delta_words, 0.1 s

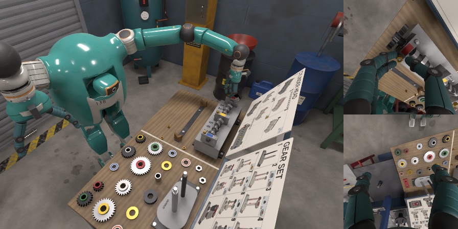R -337 424 348, 0 100 0, 69 0 73, 126, tips 0 -75 146, 12 74 147, -12 74 147. L 320 649 839, -1 100 -1, 15 -1 -99, 17, tips 0 18 145, 12 -16 147, -12 -16 147. Base. Camera 1629, 1 70 72, 100 -1 0

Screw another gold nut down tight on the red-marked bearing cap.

L away 1 ccw 29 close 1t500499500i500500500m500500500 B500500500
